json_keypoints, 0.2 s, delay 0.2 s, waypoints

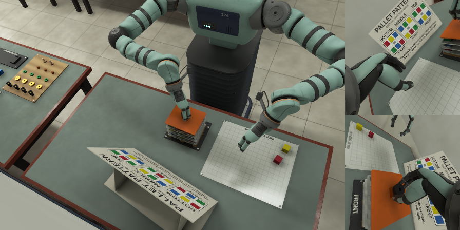R 513 19 148, -1 1 -100, 72 69 0, 29, tips 12 19 105, 18 61 105, 3 59 105. L 558 281 175, -6 -14 -99, -94 35 1, 38, tips 13 -14 104, 18 -65 106, 4 -65 105. Base. Camera 1018 314 1008, -46 -32 -83, -44 89 -11
{"right": {"points": [514.3, 17.1, 268.0, 495.3, 2.0, 148.0, 530.5, 35.7, 148.0], "thumb": [11.9, 19.0, 104.6], "index": [18.3, 61.2, 105.3], "middle": [3.0, 59.4, 105.2]}, "left": {"points": [565.1, 297.7, 293.9, 531.0, 290.9, 175.5, 585.1, 271.0, 175.1], "thumb": [12.9, -14.3, 104.4], "index": [17.9, -64.5, 105.5], "middle": [3.8, -64.5, 105.3]}, "base": [0.0, 0.0, 0.000]}

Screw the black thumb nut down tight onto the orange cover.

{"right": {"points": [519.1, 23.4, 267.5, 497.0, 5.3, 147.5, 538.2, 44.8, 147.5], "thumb": [11.9, 13.1, 104.6], "index": [18.3, 66.2, 105.3], "middle": [3.0, 65.4, 105.2]}, "left": {"points": [565.3, 297.3, 293.4, 531.1, 290.8, 175.0, 585.5, 270.6, 174.6], "thumb": [13.1, -14.7, 104.4]}, "base": [-0.3, -0.1, 0.000]}
